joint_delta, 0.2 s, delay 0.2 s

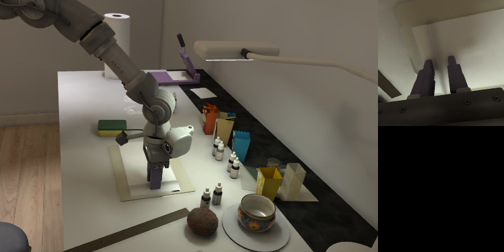R joints 26 79 -1 55 1 46 -25, 596 -276 21, -1 0 -100, 3 100 0, 26. Torso joints 185. Camera 388 -983 591, 34 82 -47, 94 -33 10

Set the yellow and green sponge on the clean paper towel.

R500463501536503497503504
